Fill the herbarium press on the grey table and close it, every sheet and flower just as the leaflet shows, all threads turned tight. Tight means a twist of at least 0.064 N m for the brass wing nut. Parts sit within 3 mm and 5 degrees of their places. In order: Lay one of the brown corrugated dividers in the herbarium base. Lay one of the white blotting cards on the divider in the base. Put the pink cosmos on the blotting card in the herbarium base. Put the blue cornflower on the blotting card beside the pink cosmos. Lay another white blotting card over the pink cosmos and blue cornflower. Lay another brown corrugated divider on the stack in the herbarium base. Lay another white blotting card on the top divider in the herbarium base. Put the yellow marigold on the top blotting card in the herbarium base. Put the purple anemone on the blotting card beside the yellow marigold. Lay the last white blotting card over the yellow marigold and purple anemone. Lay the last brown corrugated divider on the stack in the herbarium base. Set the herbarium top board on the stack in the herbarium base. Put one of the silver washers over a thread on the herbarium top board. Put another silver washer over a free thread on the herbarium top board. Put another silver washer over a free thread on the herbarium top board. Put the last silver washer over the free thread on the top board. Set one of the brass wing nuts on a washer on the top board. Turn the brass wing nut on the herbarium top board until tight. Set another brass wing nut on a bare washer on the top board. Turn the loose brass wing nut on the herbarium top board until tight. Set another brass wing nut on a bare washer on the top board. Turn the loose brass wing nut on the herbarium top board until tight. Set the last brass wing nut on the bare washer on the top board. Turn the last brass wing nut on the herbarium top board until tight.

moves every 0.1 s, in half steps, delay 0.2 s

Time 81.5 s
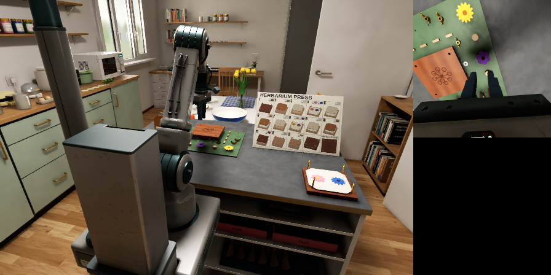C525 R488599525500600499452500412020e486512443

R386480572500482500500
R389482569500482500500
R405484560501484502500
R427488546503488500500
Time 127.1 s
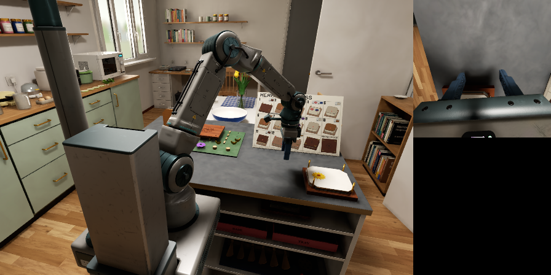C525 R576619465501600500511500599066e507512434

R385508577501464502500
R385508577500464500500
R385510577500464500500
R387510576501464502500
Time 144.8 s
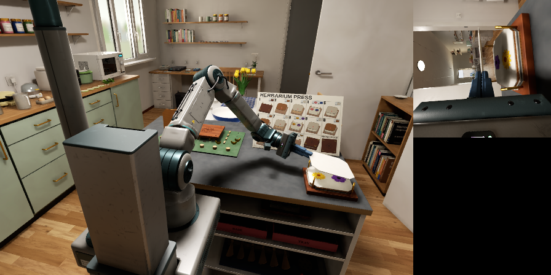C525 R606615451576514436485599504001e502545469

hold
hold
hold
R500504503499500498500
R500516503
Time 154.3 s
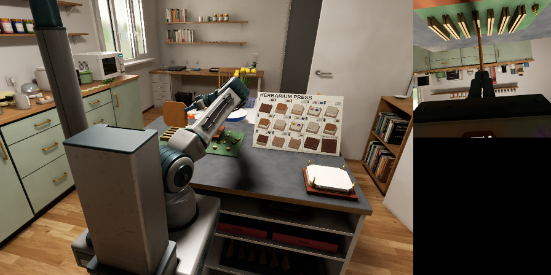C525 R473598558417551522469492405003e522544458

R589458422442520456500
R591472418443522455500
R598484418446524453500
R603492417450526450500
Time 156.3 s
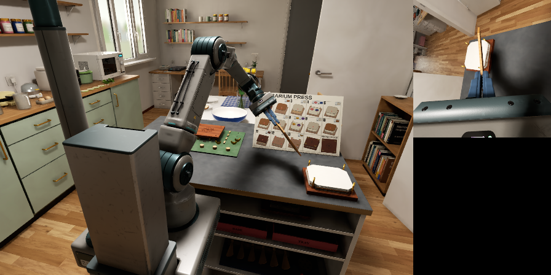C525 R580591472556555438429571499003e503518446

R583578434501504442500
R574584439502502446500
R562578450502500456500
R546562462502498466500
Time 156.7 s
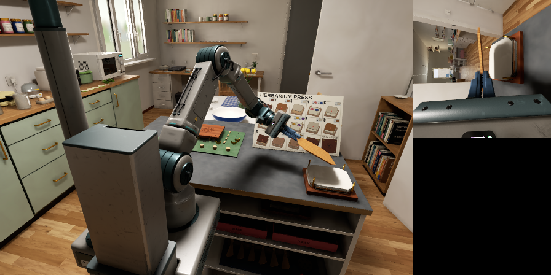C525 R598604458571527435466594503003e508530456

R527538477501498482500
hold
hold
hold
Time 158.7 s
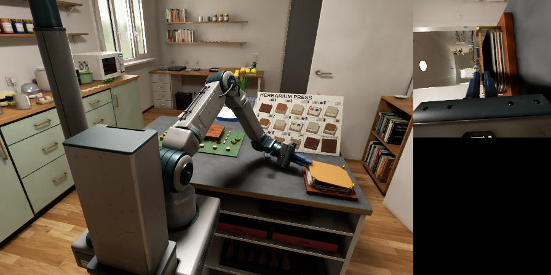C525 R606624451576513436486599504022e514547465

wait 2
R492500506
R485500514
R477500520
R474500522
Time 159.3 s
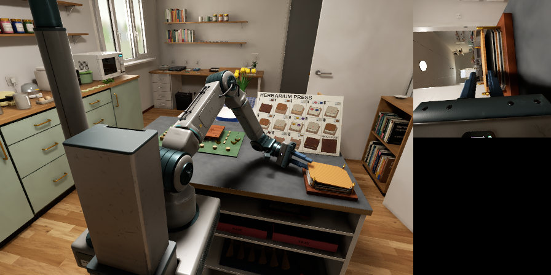C525 R605624452575513436486599504022e513547465

R473502523
R471496525
R471476525
R473456523e482466489
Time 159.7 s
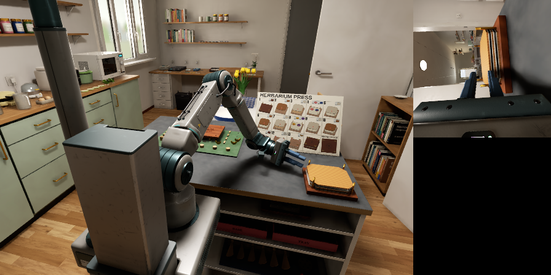C525 R599624457575513436486599504022e510546467

R483462513
hold
hold
R500500500
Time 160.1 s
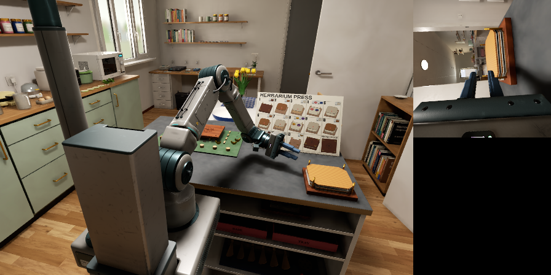C525 R596618460575513436486599504022e507541465

hold
hold
R486496511501496517540
R469490521501492534540
R451482532503486550540
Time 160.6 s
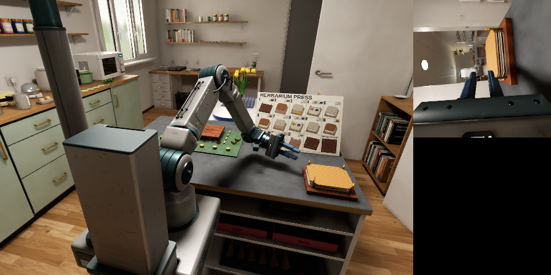C525 R596618460575514436485599504022e507540464

R441482538505482562540
R432482547505476566540
R428486547507472565515
R426494554510466563500
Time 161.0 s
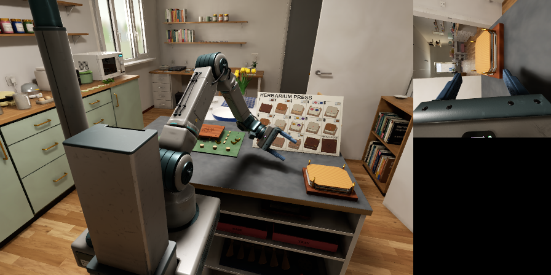C525 R585615467571543444449586502104e504524452

R422498557513464560500
R418500560517460555500
R413498564519458551500
R411498568522454546500
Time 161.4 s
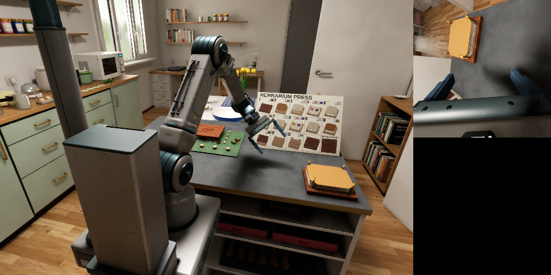C525 R569614478556575464418557491110e502513438

R411496571527452542500
R410496574531450537500
R409494575534450532500
R407492579538448524500
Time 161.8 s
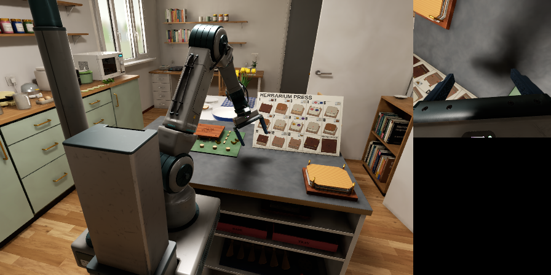C525 R551613492536593494411533469110e501507428

R407488579542448516500
R408488578546450508500
R411486578548452501500
R419488575548458491500
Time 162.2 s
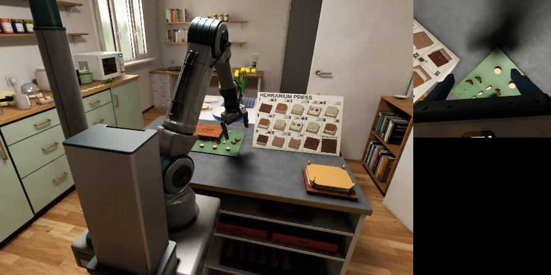C525 R532611508518594530422532446110e501504421

R425492567548464484500
R436496554538472481500
R452498539529480483500
R467498530522486483500
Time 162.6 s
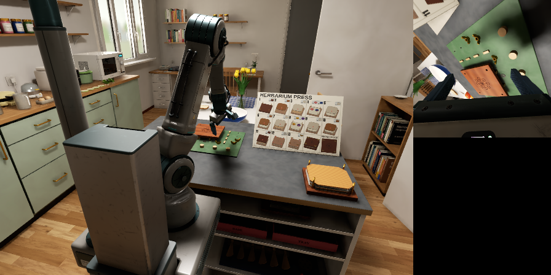C525 R516609522512577563443557441110e494503423

R474500525521490484500e456504531
R471502527521490481500e466508531
R461512535530490470500e458522554
R452524542536490455500e443540581
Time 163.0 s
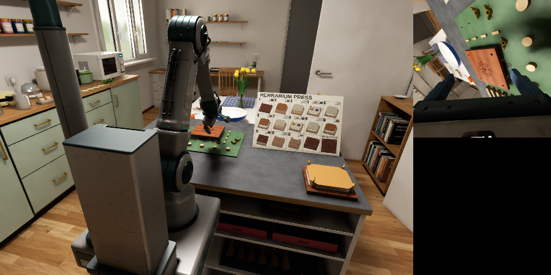C525 R509608529513564575456572446110e484504430

R452532539534494452500
R463528531526498458500
R481516515515502473500
R494506505507502490500
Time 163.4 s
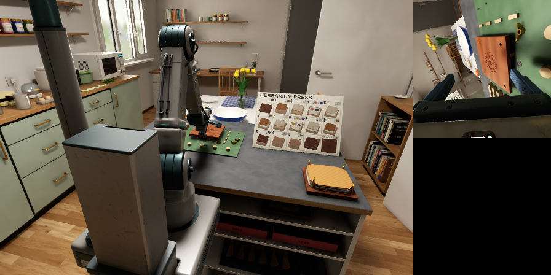C525 R500613537523541588483591463110e473513446

R500500500
hold
R498502501
R500512507
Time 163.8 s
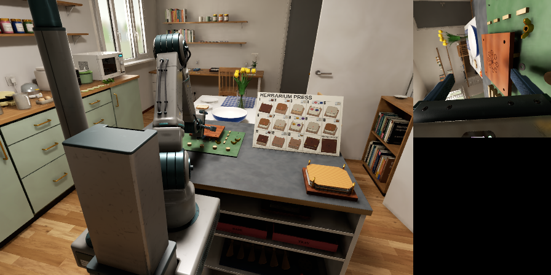C525 R498614538527534590490594467110e471515449

R505524514
R506532518
R506532518
R506522518
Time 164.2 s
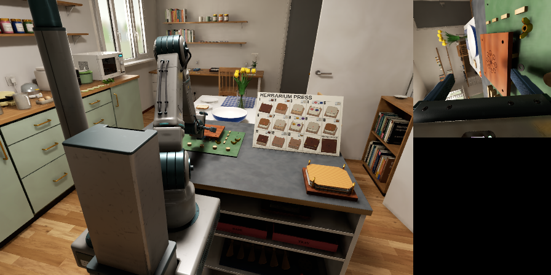C525 R499617540527534590490594467110e471518453

R507512520
R507508520
R509508521
R507508522
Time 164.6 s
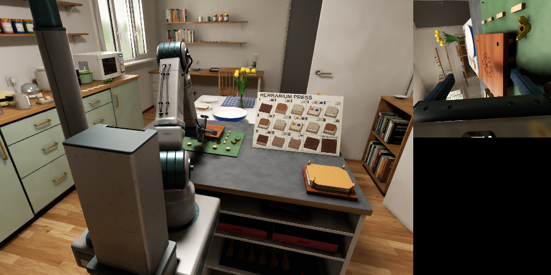C525 R500622544527534590490594467110e472522457

R506508521
R505506516
R505506514
hold
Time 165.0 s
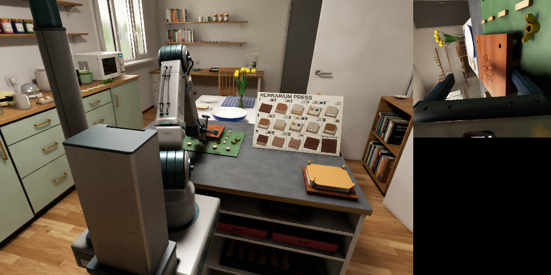C525 R501623548527534590490594467110e472524459

R500500503
R498498501502498499500
hold
hold
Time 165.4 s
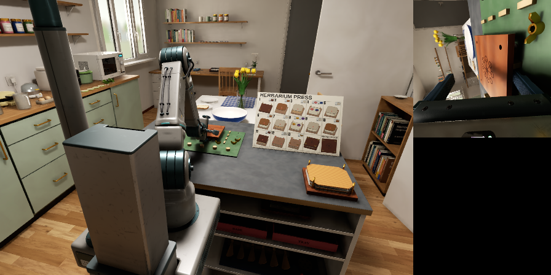C525 R502624549527534590490594467110e473525460

R502500499500500500460
R502500499500500500460
R500500500500500500460
R500500500500500500460
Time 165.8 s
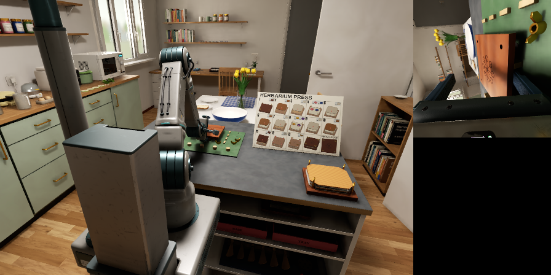C525 R502624549526534590491594468077e473525460

R500498500500500500460
R500498500500500500470
hold
hold
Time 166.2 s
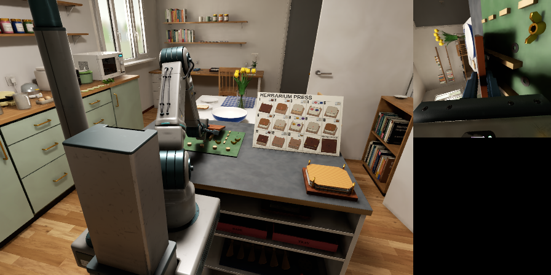C525 R502623550526533591491594468013e473525460

hold
hold
R499490496
R500470493494502502500
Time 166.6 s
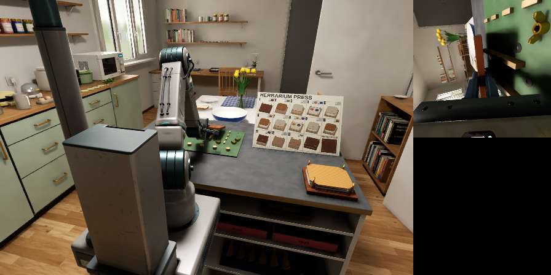C525 R502623550526532591491595470012e473525460

R502446486
R512430476502504499500
R537424449502510499500
R561420425502516499500
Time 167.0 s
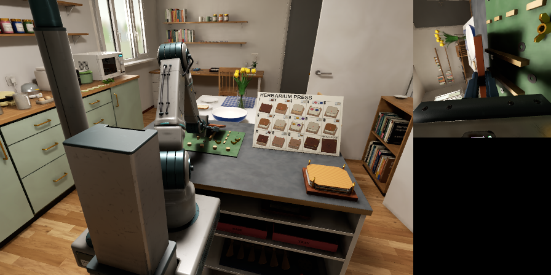C525 R502616548527535590490594466012e472518452

R575418407500520497500
R578422405502522496500
R580430407502524496500
R582438407502526496500
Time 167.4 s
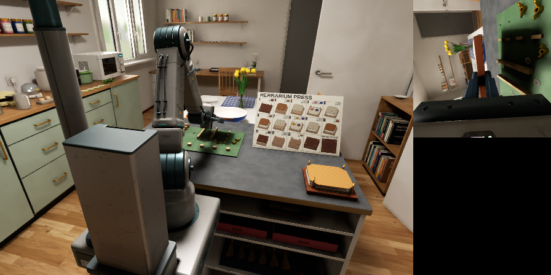C525 R514600532538535586488594467012e474505434

R586452404502530496500
R590466404501534494500
R594484403502538493500
R599498402502540493500
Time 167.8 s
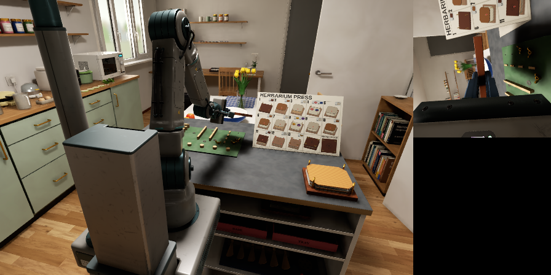C525 R531589512554533577484594471012e476499418

R604516398504544492500
R606528399504548489500
R606540399504550489500
R605544400504552489500
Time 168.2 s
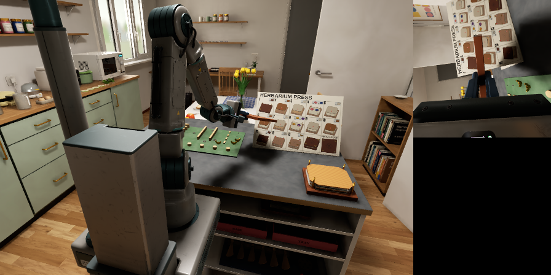C525 R551590492576529558480595478012e478500421

R604548398505552486500e537548598
R600552401505552486500
R599556402506552485500
R597558403506550485500
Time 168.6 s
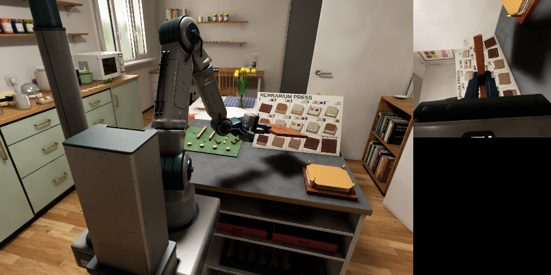C525 R572599471594521528482597487012e485509439

R596560404507550482500
R592558407507550482500
R578552421505544484500e572592558
R561540438505534486500
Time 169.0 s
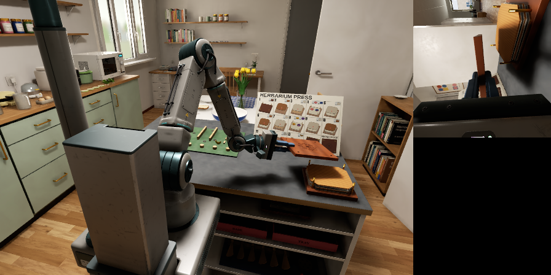C525 R592610451599510493489599497012e497528458

R535524463
R512510486500506497500
R499500498
hold
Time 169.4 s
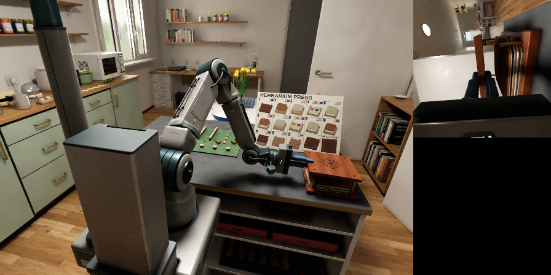C525 R603618441597504474496600501012e506537463

hold
R500500500500500497500
R503504500499500496500
R503508500
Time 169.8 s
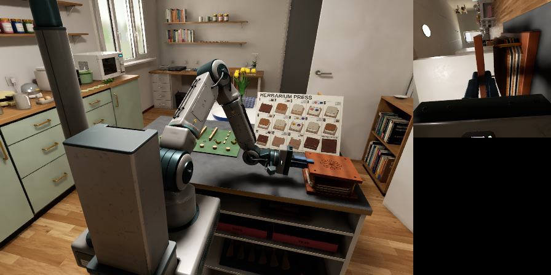C525 R603618441596504474496600501012e506537463

R503510500
R503510500
R503510500
R501510502
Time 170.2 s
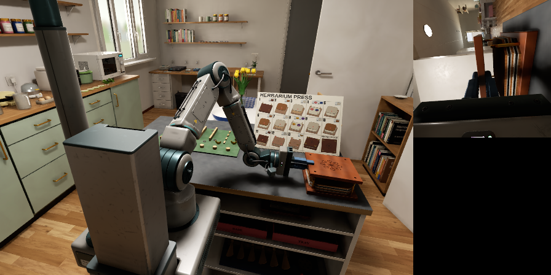C525 R603619441596503474497600501012e507540464

R500510500500500497500
R500510500
R500512500500500500500
R500512500
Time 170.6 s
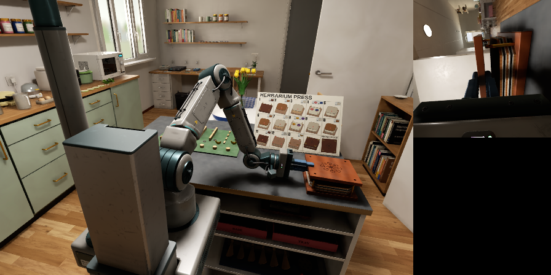C525 R604622441596502474498600501012e508543466

R499510498500500503500
R500508500
R500504500501500502500
hold
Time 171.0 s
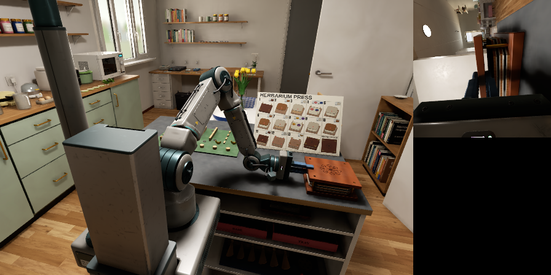C525 R604624441596504474496600501012e508544466

hold
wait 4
R497496500
hold
hold
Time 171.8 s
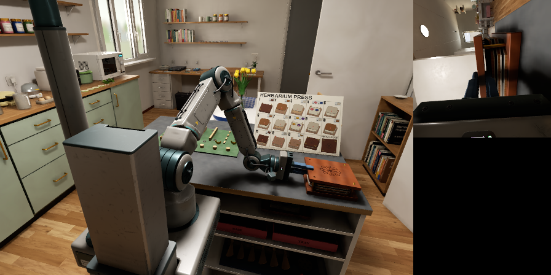C525 R604625441596505474495600501012e508543466

hold
R496500501499500498510
R491500502500500500504
R485500504
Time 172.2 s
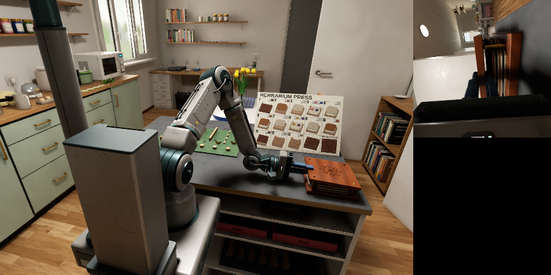C525 R604625441596505474495600501012e508543466

R484502505
R486500505
R490498503
hold
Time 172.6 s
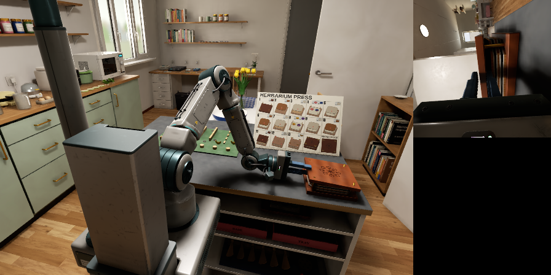C525 R601625442596505474495600501016e506543466

hold
hold
R499500498499500498526
hold
R500500500
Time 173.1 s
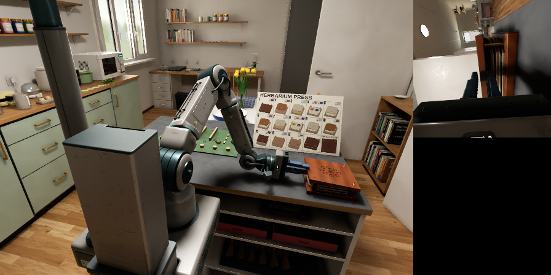C525 R600625442596505474495600501016e506543466

hold
hold
hold
R484500505500500500487
R467494510
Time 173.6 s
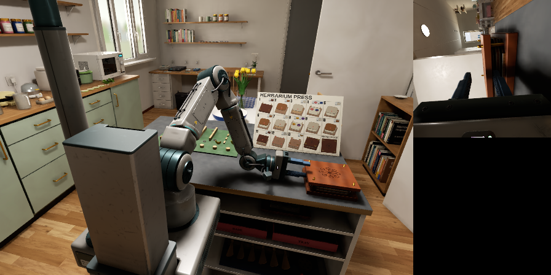C525 R600625442596504474496600501042e506543467

R460468513501498502500
R465444519506496505500
R466454541521488514500
R463482566535478523500
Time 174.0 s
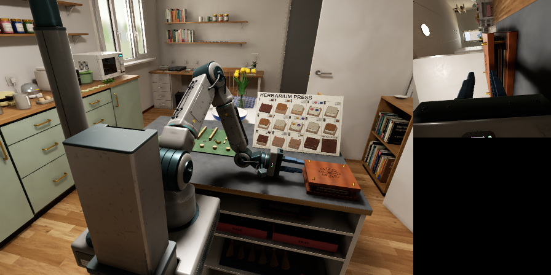C525 R593619445597506475494600503029e500535464

R458508587545472533500
R454518595548474539500
R447520598547476545500
R441522600546476548500
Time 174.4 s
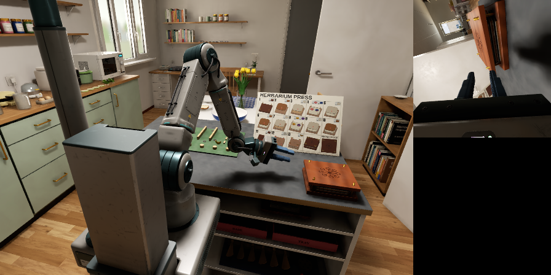C525 R585618460595531497471592528029e495520451

R432522599544478552500
R425522600541480554500
R417520599535484556500
R410520596530486560500
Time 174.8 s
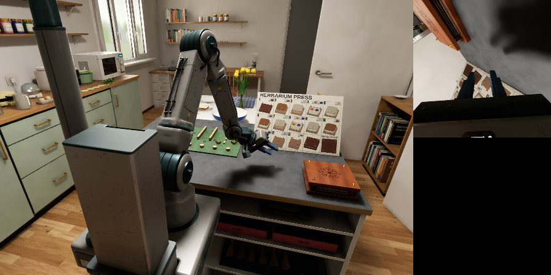C525 R571623481577559524437563546029e494511439

R402518595525486562500
R395514593519488564500
R388512591510492566500
R381508588501494564500
